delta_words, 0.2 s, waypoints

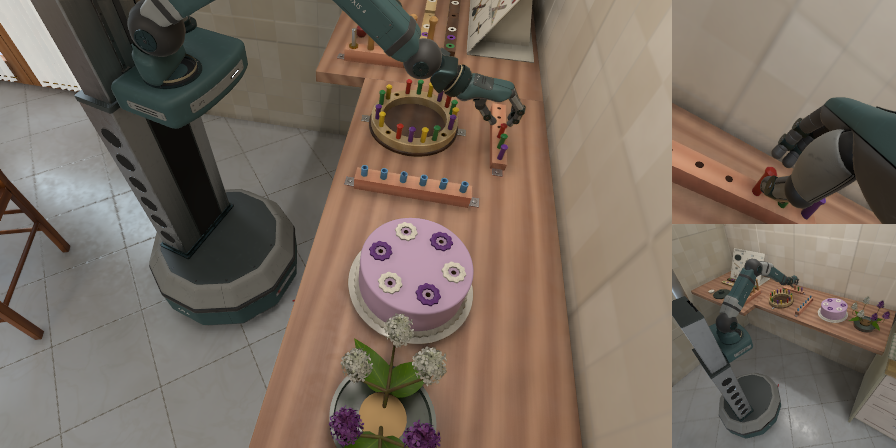R 367 598 737, 46 89 2, 84 -43 -34, 22, tips 15 29 124, 21 65 125, 4 65 125. Base. Camera 1537, 0 80 60, 100 0 0

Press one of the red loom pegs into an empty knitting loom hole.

R right 7 down 13 near 2 tipaway 0 close 1t500499500i500501500m500500500 B500500500
